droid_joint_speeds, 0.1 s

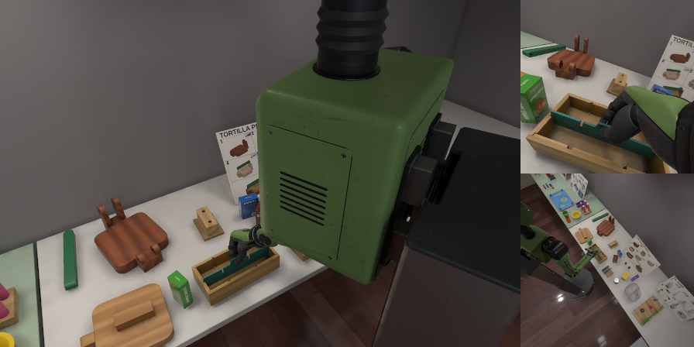R joints -13 4 83 -29 33, 409 -176 823, 14 27 -95, 91 -42 1, 1, tips 15 37 124, 24 52 125, 6 54 125, -10 41 61. Torso joints 920. Base. Camera -86 339 1668, 48 -65 -59, -81 -58 -3

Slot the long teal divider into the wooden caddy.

[0.05, 0.00, -0.18, 0.12, -0.01, 1.00, 0.000, 0.000, 0.000, 0.000, 0.000, 0.000, 0.000, 0.000, 0.000, 0.000, 0.000, 0.000, 0.000, 0.000, 0.000, 0.00]
